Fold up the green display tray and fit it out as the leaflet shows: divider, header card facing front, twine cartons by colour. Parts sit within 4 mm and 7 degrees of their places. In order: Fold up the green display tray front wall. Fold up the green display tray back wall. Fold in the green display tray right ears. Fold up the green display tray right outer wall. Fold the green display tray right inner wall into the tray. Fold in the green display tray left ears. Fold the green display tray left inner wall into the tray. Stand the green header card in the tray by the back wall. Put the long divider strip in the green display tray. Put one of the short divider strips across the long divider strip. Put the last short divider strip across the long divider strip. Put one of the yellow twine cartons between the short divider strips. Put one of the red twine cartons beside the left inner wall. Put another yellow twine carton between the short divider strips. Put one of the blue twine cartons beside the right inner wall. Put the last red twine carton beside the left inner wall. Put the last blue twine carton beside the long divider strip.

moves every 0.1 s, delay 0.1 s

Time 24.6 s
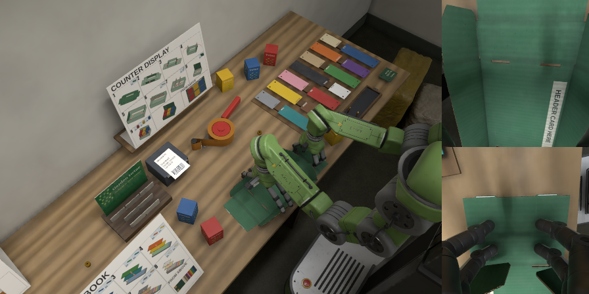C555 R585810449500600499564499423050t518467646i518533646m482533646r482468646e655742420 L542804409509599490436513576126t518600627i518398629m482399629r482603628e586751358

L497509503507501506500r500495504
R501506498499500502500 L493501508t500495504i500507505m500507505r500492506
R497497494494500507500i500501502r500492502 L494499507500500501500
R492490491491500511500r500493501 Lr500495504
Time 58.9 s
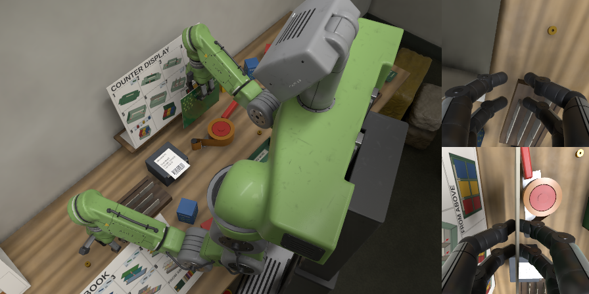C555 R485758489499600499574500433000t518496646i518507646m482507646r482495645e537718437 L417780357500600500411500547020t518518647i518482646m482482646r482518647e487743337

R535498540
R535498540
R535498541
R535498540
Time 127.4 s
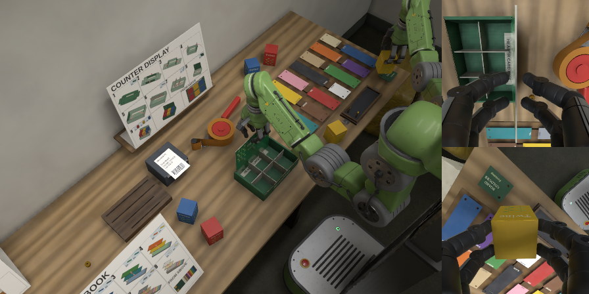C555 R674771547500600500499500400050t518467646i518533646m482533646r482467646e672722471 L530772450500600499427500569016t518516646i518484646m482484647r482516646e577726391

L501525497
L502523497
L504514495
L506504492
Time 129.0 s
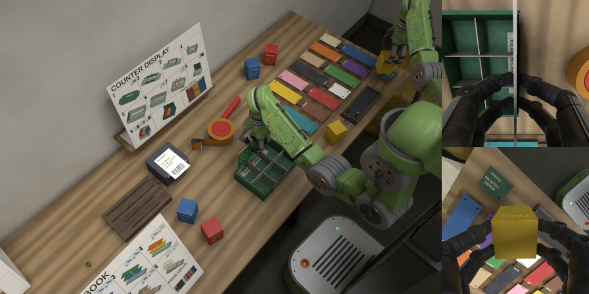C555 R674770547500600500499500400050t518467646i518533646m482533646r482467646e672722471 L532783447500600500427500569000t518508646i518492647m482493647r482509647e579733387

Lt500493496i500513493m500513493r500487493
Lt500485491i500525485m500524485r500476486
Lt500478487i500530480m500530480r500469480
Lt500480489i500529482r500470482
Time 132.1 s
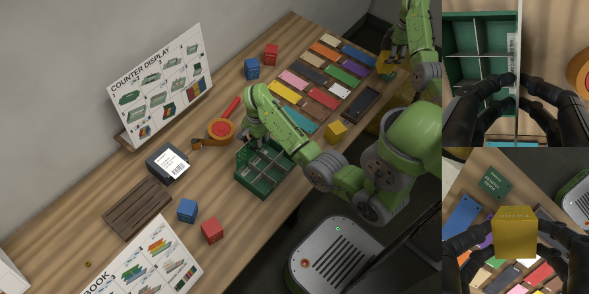C555 R674771547500600500499500400050t518467646i518533646m482533646r482467646e672722471 L531783448502600497428504569002t518510646i518492646m482492646r482510646e578731390

Lt500504501
Li500495500
Li500497501
Lt500501500
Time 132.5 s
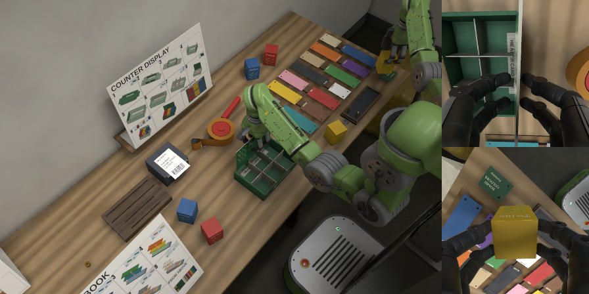C555 R674770547500600500499500400050t518467646i518533646m482533646r482467646e672722471 L531783448502600497428504569012t518514646i518486646m482486646r482514646e578731390

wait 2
R483500485500503500500 L500497499t500506500i500495499m500494500r500506500
R465501471500507500500 L500492499i500494499
R456501463500508500500 L499484498i500495500m500494500
R455500464499508500500 L498477498
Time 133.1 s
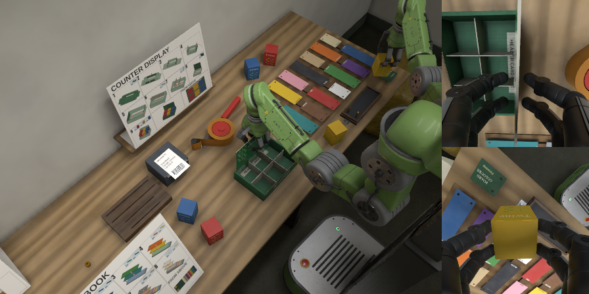C555 R665771540500600500493500400050t518467646i518532646m482533646r482467646e668725462 L531781448502600497428504569023t518520646i518481646m482481646r482519646e577730390

R456501465499508500500 L498470500
R455502467499509500500 L498467499500498500500
R455502468499509501500 L494467490500491500500
R455501468499508501500 L488473479500483500500
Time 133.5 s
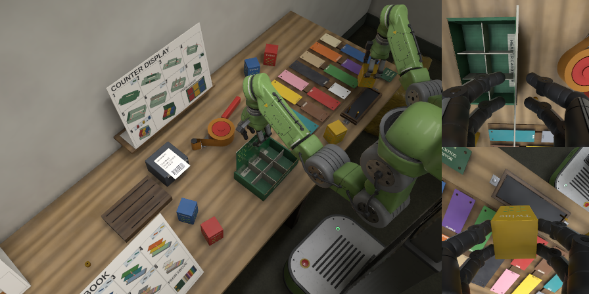C555 R648772527501600500482500402050t518467646i518532646m482533646r482467646e665728454 L530770448502600498427503569026t518521646i518479647m482479646r482520646e576725391

R454501468500508501500 L480489466500478501500
R453501469500508500500 L474505457500477501500t500503500i500497500m500497500r500504500
R453501468499508500500 L472513453500478500500t500509500i500491500m500492500r500509500
R454501468499508501500 L472514454500478500500t500514500i500486500m500486500r500514500
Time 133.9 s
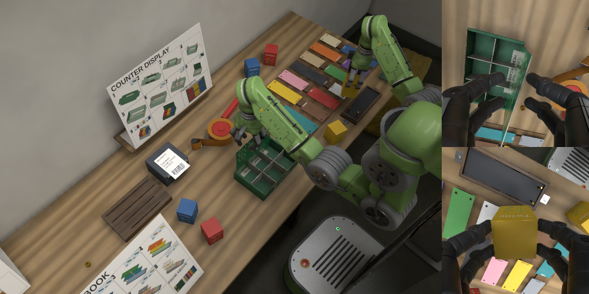C555 R629772514501600501471501404050t518467646i518532646m482533646r482467646e662731448 L523765436501600499411502545026t518521646i518479647m482478646r482521646e576721385

R456501468500509501500 L473514455499478501500t500517500i500483500m500483500r500517500
R457501466500509501500 L474514454499478502500t500517500i500482500m500482500r500518500
R459500465499508501500 L477515453499478502500t500512500e497512486
R460500463499508501500e490496495 L480515452500478501500r500508500e499514486
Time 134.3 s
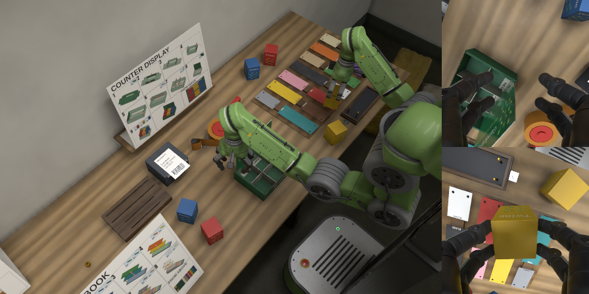C555 R610773501501600501459501409050t518467646i518532646m482533646r482467646e658734445 L511771416502600499401502514062t518540647i518462647m482462647r482538646e575725378

R461501461500508501500e490495494 L483516450500478501500e500511486
R461500460500508501500e489496495 L483514450500478501500
R462501461499508501500e486499497 L483514450500478501500
R461499462499508501500 L481512450500478501500
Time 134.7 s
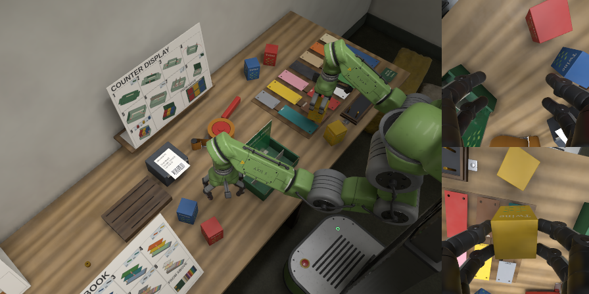C555 R591774483501600501447501415050t518467646i518532646m482533646r482467646e652732442 L502779393501600500402501478075t518546646i518454647m482455646r482546646e574730371

R461499463499508501500 L480511451499478501500
R460498463500508501500 L481510454499479501500
R460498464500508501500 L488505471499487501500
R459497464499508501500 L497501489500495501500
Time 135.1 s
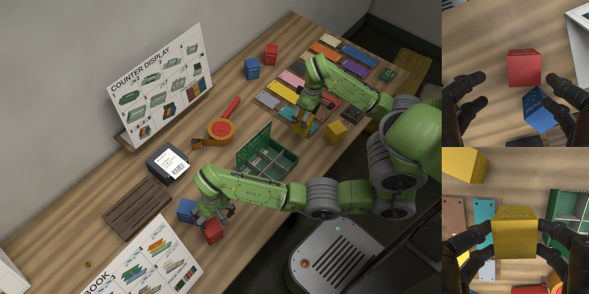C555 R576774469501600501439501421050t518467646i518532646m482533646r482467646e645733441 L494783375501600500412501452075t518546646i518454647m482455646r482546646e570730367

R459497465499505501500
R460497465
R460496465
R460497465
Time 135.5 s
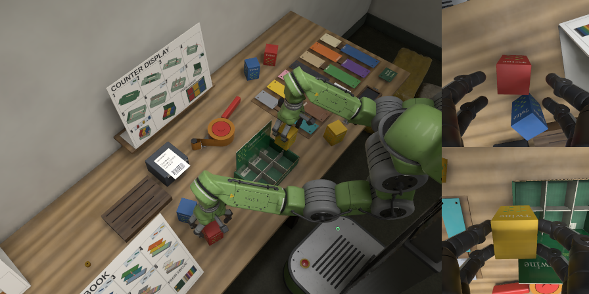C555 R559773454502600500433501426050t518467646i518532646m482533646r482467646e631731439 L493784372500600501415500448075t518546646i518454647m482455646r482546646e570731366

R463503468
R468508473500500502500
R481506484
hold
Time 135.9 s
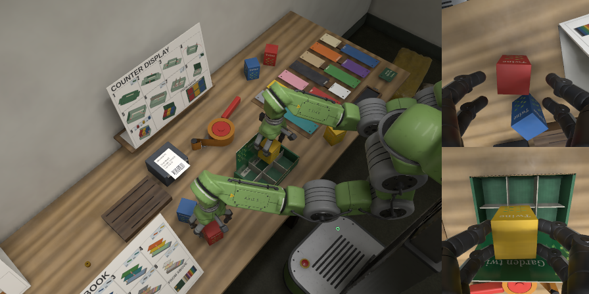C555 R542775439501600501433501426050t518467646i518532646m482533646r482467646e616729434 L493784372500600500415500448075t518546646i518454647m482455646r482546646e570731366

R502499501
hold
hold
hold
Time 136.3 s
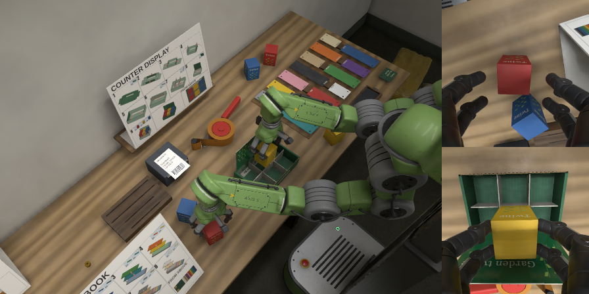C555 R541775439500600500433500426050t518467646i518532646m482533646r482467646e617729434 L493784373500600500415500448075t518546646i518454647m482455646r482546646e570731366

R500499501
R501499502 L501500501
L502499501
R503499501
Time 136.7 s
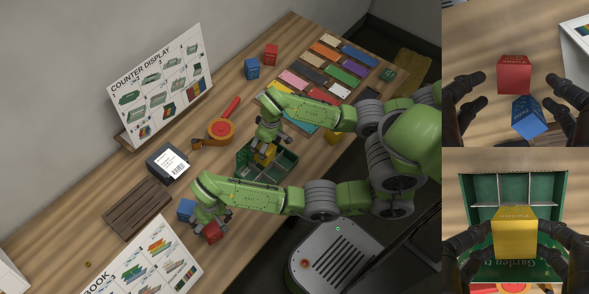C555 R541775439500600500433500426050t518467646i518532646m482533646r482467646e617729434 L493784373500600500415500448075t518546646i518454647m482455646r482546646e570731366

hold
hold
R496505505 L502512501t500496500i500504500m500503500r500496500
R492512509499499500500 L502525501499500500500i500505500m500506500r500494500
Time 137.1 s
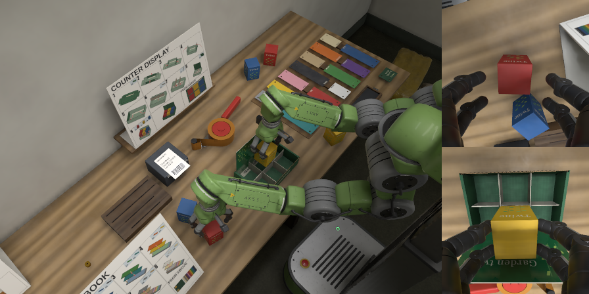C555 R541776440500600500433500426050t518467646i518532646m482533646r482467646e616729435 L493784373500600500415500448075t518546646i518454647m482455646r482546646e570731366

R494516507 L502527501t500498500i500502500m500502500r500498500
R498516503 L501521501t500497500i500504500m500504500r500496500
R501517500 L502511500t500492499i500510499m500510499r500490499
R502518499 Lt500495500i500505500m500505500r500495500
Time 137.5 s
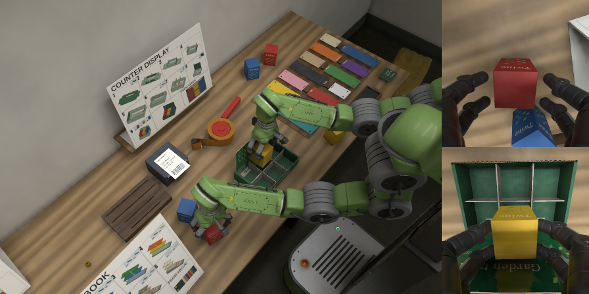C555 R538782442501600499434500425050t518467646i518532646m482533646r482467646e615730436 L493794373501600499415500448069t518542647i518458647m482458646r482542646e570735367

R503520499 Lt500492500i500508500m500508500r500492500
R503520499 L501499500t500496501
R502517500 Lt500495500i500505500
R501513500 Lt500497499i500506499m500505499r500495499
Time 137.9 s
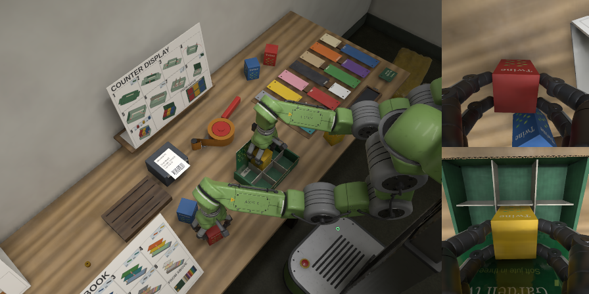C555 R539790442500600499434500425050t518467646i518532646m482533646r482467646e616733436 L494795373500600499415500448053t518535647i518465647m482465646r482535646e571735366

R501508500 Lt500492498i500514497m500514497r500487497
R502505500t500509499i500486497m500485497r500515497 L502496500t500487497i500521495m500521495r500480495
Rt500503499i500495499m500495499r500505499 L502479500500498501500t500486497i500521495m500521495r500480495
Rt500499500i500501500m500501500r500499500 L502460501500495501500
